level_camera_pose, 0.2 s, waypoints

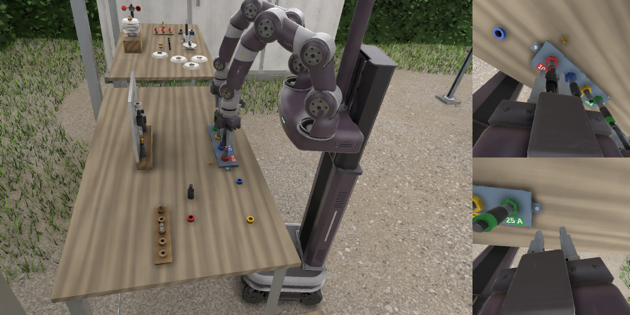R -27 732 1415, 0 100 -1, -47 1 88, 34. L 15 707 1078, 0 100 0, -68 -1 74, 24. Base. Camera 815, 5 59 81, 100 -8 0
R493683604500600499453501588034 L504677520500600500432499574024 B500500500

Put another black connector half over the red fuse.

R493683604500600500453500588034 L504682520500600500433500574000
